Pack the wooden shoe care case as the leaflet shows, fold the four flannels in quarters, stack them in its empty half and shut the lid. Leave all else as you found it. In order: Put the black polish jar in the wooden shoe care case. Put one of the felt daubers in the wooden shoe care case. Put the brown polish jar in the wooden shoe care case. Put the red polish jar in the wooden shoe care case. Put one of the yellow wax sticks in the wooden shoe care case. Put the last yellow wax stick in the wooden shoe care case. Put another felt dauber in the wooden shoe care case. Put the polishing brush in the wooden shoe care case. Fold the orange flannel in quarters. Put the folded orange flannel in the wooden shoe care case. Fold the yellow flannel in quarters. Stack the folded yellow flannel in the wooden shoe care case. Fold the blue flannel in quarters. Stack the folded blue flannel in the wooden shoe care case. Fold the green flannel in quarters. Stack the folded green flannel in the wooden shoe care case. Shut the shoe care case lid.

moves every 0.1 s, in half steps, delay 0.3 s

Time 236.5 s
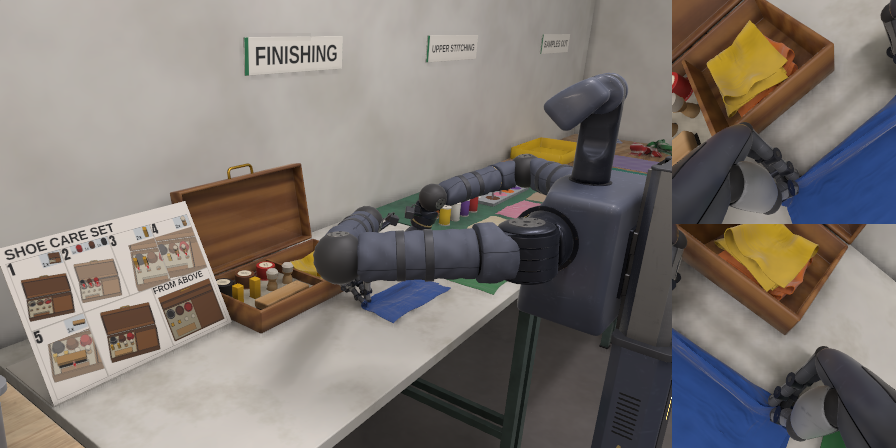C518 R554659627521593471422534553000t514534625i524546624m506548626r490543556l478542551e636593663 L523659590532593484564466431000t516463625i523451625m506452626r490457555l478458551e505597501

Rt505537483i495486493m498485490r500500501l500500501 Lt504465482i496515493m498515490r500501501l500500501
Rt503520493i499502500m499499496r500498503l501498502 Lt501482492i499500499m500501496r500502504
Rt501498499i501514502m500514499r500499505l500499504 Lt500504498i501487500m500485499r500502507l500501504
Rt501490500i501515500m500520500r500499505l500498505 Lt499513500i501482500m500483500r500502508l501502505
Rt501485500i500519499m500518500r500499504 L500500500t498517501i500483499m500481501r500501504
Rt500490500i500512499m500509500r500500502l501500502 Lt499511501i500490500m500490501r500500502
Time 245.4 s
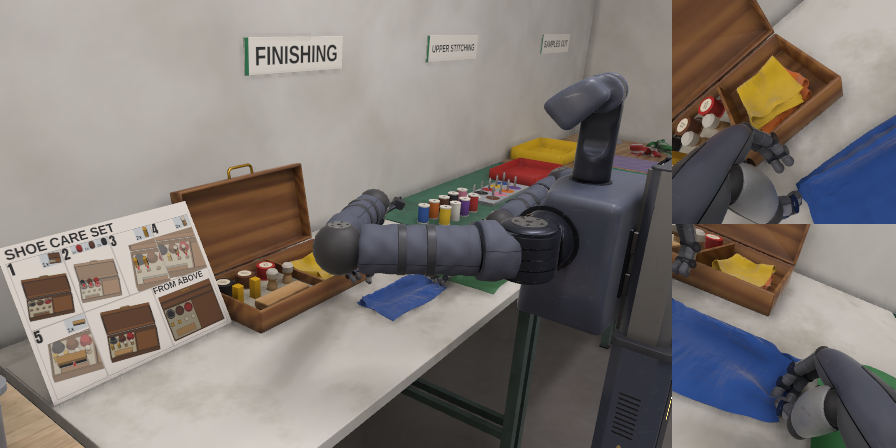C518 R576661619477595480427496568000t515546620i524557625m506552621r490540559l479539554e665602665 L521646591522597492567479429029t515475624i524432625m506431626r490460566l479461560e505591499

Rt501504499m500499501r500501499l500501499
Rt501503500i499494498m500500502l500501499
Rt501501500m500501502r500501499
Rt501501500i499495498r499501499
Rt501499500m500502502r499502499
R500502500t500498501i499497499m500503502r500501500
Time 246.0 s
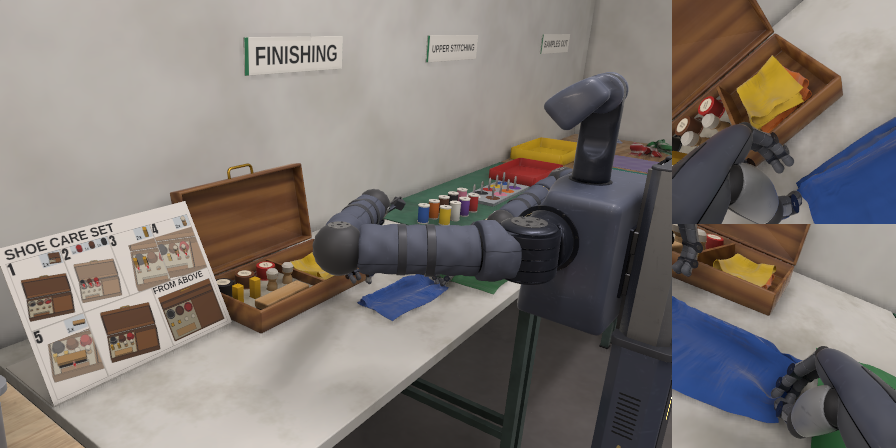C518 R576661619477595480427496568000t515545621i524556625m506552622r490541557l478541551e665602665 L521646591522597492567479429029t515475624i524432625m506431626r490460566l479461560e505591499

R502504499t500493502i500501500m500506503r500499504l501498502
Rt500489502i500506500m501510503r500498509l501498505
R502502499t500488502i500508500m501511503l501498508
R500498500t500489502m501512504r500500503
R501496502m500510503r500500502
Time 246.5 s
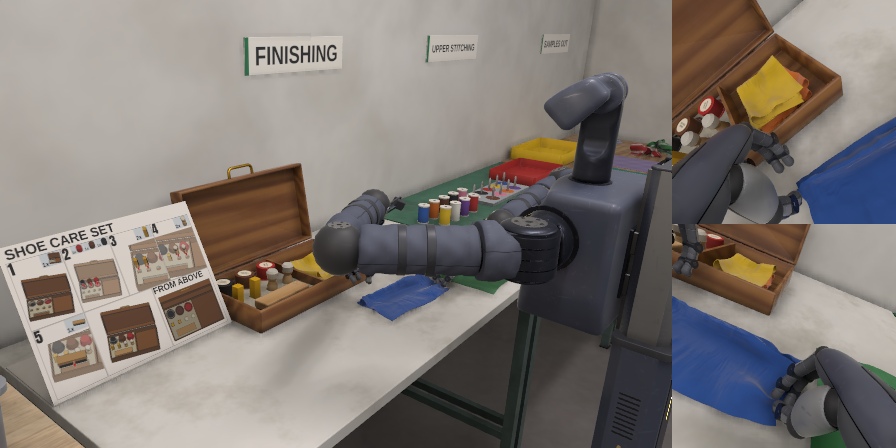C518 R576661619477595479427497568000t515541623i523556625m506553622r490542558l479540552e665602665 L521646591522597492567479429029t515475624i524432625m506431626r490460566l479461560e505591499

R502492503t500497500m500508503
R502488503t500501500m500506502
R501488502m500501501r500500501
R501494502m500497499
